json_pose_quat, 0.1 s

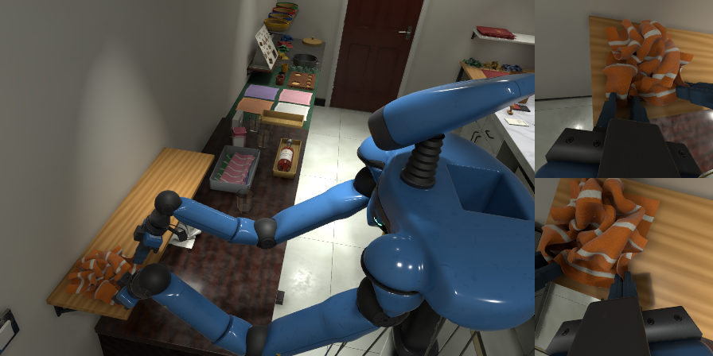R 747 8 308, 41 21 -89, 46 -89 0, 5. L 733 147 312, 60 -28 -75, -27 -95 14, 27. Base. Camera 282 816 1247, 9 -82 -57, -98 -16 7
{"right": {"position": [0.747, 0.008, 0.308], "rotation": [0.055, -0.944, -0.229, -0.229], "gripper": 0.005}, "left": {"position": [0.733, 0.147, 0.312], "rotation": [0.113, 0.930, -0.105, 0.335], "gripper": 0.027}, "base": [0.000, 0.000, 0.000]}

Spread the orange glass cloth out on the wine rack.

{"right": {"position": [0.749, 0.006, 0.305], "rotation": [0.054, -0.945, -0.229, -0.227], "gripper": 0.003}, "left": {"position": [0.734, 0.146, 0.310], "rotation": [0.114, 0.930, -0.104, 0.332]}}
